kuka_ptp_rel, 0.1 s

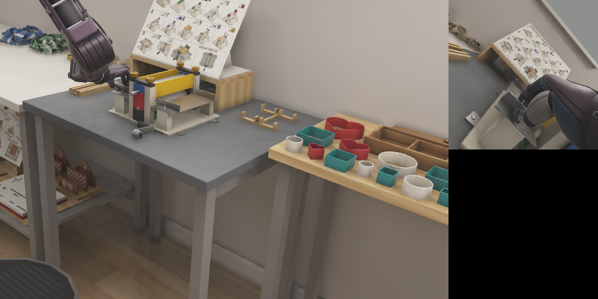R joints 16 36 -70 97 -52 -55 97, 454 -101 907, 57 -2 -82, 82 11 56, 9, tips 14 28 103, 18 51 106, 3 49 105, -10 49 103, -22 48 91. Torso joints 854. Base. Camera -628 -1287 1415, 75 53 -40, 61 -79 8

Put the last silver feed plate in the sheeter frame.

PTP_REL {A1 0.20, A2 0.90, A3 0.41, A4 2.72, A5 1.75, A6 -0.90, A7 -2.14}
GRIP(11.8)
